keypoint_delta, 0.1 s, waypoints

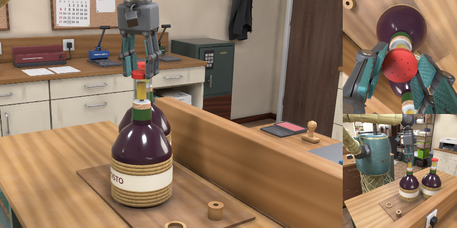R -67 177 997, 4 99 10, -92 0 40, 44. Camera 516, 1 28 96, 100 -2 0

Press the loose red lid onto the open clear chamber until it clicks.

R502502506484502489513500501
